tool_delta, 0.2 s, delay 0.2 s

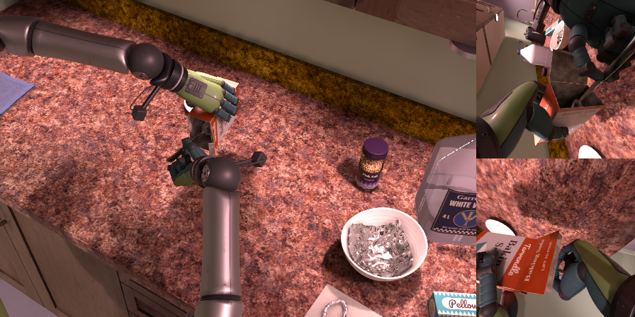R -113 849 850, -49 -4 87, -10 99 -1, 0, tips 18 38 106, 20 52 108, 6 45 62, -10 43 56, -22 42 51. L -39 824 936, 27 82 50, -89 1 46, 51, tips 15 -7 124, 21 -73 125, 3 -73 126, -13 -73 121, -27 -73 109. Camera 1023, 1 72 69, 100 -1 0

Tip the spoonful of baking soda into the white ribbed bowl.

R498504498504499491500t502510495i501491494m500500500r500499500l501499501 L500500499500500500485t499476497i500514497m501507498r500502499l500500500
